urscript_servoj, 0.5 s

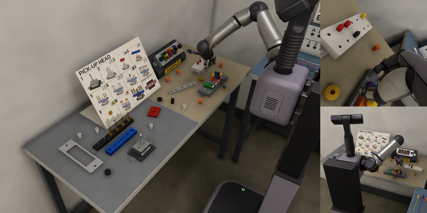R joints 132 36 22 106 93 77 -34, 460 -294 932, 0 1 -100, -9 -100 0, 10, tips 12 23 104, 13 56 105, 5 37 62, -9 34 55. Torso joints 785. Base. Camera -48 1016 1833, 40 -64 -65, -85 -53 0
servoj([2.3060, 0.6299, 0.3862, 1.8472, 1.6286, 1.3397, -0.6006])
rq_move(223)
set_thumb([0.012, 0.023, 0.104])
set_index([0.013, 0.056, 0.105])
set_middle([0.005, 0.037, 0.062])
set_ring([-0.009, 0.034, 0.055])
set_torso([0.785])
set_base([0.000, 0.000, 0.0000])

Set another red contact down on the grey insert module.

servoj([2.0711, 0.6002, 0.4294, 1.2874, 1.6759, 1.2750, -0.9892])
set_thumb([0.013, 0.023, 0.104])
set_index([0.013, 0.055, 0.105])
set_base([0.000, 0.000, -0.0003])
